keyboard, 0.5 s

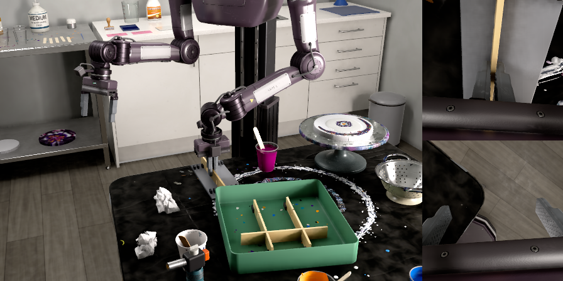R -385 584 1512, -13 97 -22, -86 0 52, 110. L -13 785 1480, 0 100 0, 95 0 32, 5. Base. Camera 819, -1 41 91, 100 2 0

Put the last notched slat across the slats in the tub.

L> d8 r57 s12 q3 x5
